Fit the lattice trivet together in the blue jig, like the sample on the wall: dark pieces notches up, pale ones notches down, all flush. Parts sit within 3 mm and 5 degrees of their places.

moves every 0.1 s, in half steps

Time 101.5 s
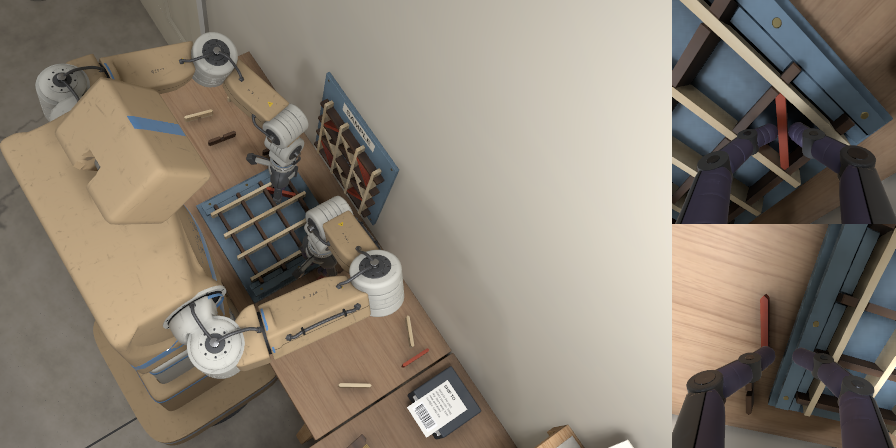C568 R525880370500600500427500568015t500484646i500515646e543779330 L502886421499600496521504598010t500513646i500486647e462792450

Lt500503500i500498500
L498496499
L497486501
L498472503
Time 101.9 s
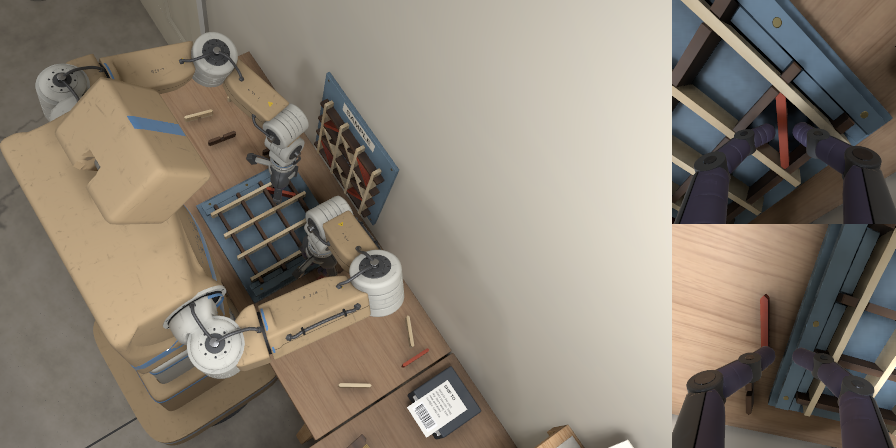C568 R525880370500600500427500568015t500484646i500515646e543779330 L502886421499600495521505598015t500516646i500484647e462792450

L496460517503492499500
L491456535505482496500e488460528
L487462556504472493500e477462545
L484472571503466492500e469474554
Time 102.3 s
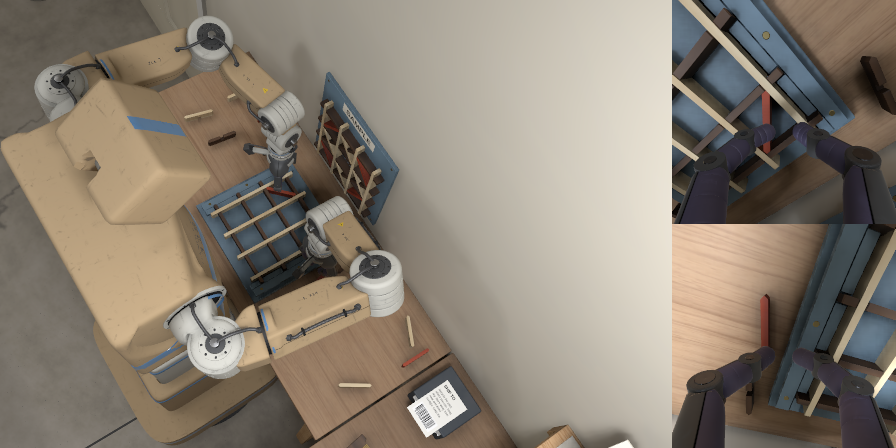C568 R525880370500600500427500568015t500484646i500515646e543779330 L501878427503600498510501599015t500516646i500484647e460785457

L485482581504464491500
L482488584504464491500
L482492584504462491500
L482496584504464491500
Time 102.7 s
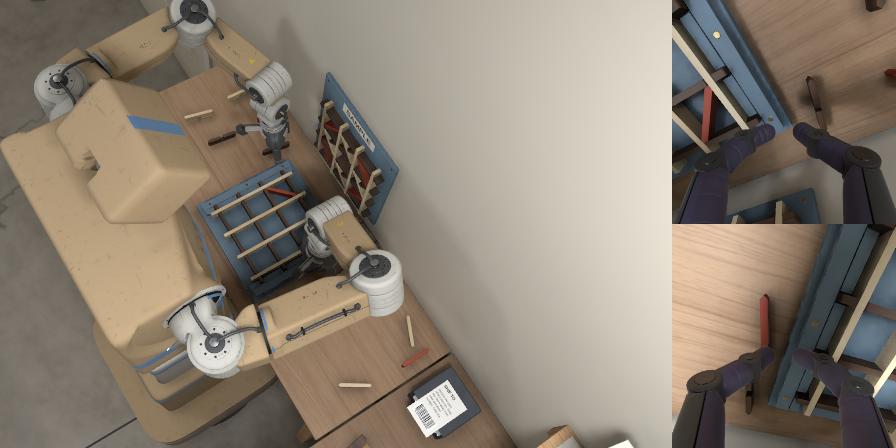C568 R525880370500600500427500568015t500484646i500515646e543779330 L498875445509600502483499599015t500516646i500484647e450783469

L483504575504468491500
L486512568501470491500
L491518547501474491500
L493522524502482494500
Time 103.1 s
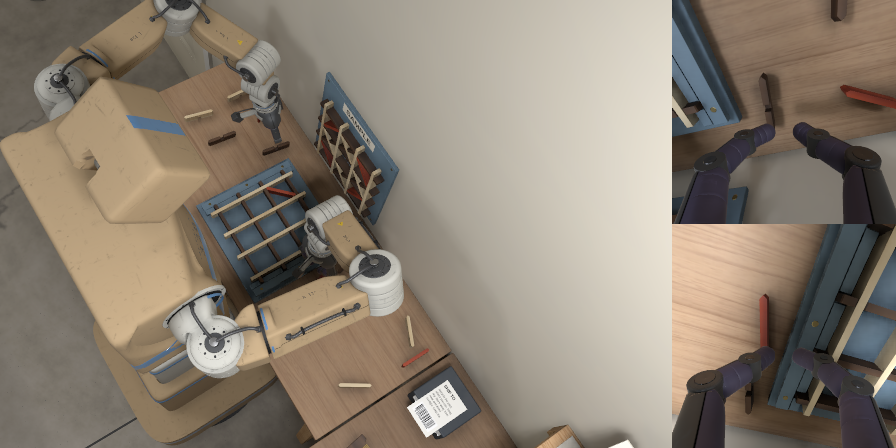C568 R524880370500600500427500568015t500484646i500515646e543779330 L496878459515599506463500593015t500516646i500484647e442786476

L497518505501490496500
L497506501501496498500
hold
hold
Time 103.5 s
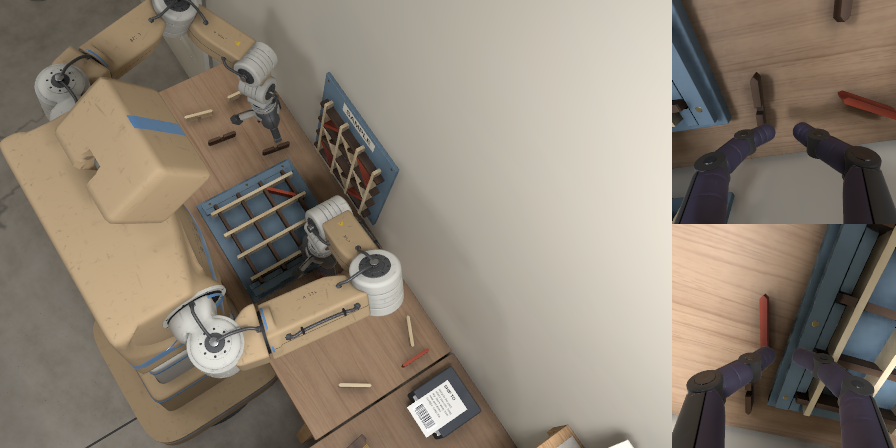C568 R524880370500600500427500568015t500484646i500515646e543779330 L496881460516598507458500591015t500516646i500484647e441788476

L499498497
hold
B500498500
B498491500
B496484500
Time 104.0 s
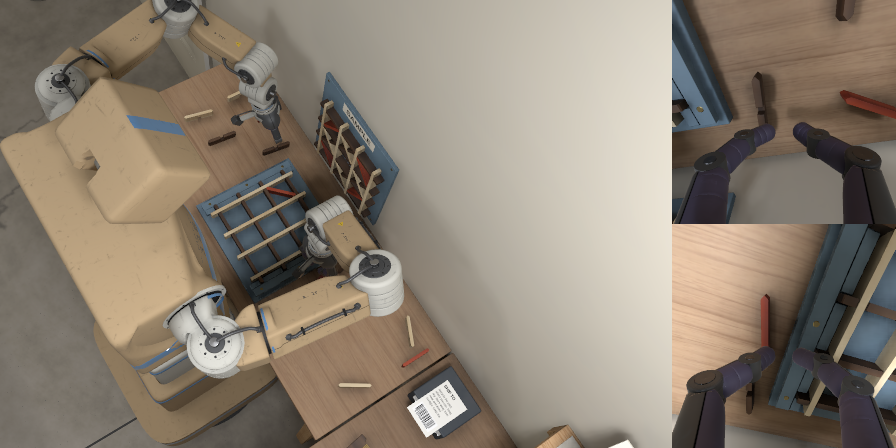C568 R525880370500600500427500568015t500484646i500515646e543779329 L496881460516598507459500591015t500516646i500484647e442788475

B495482500
B497489500
hold
hold
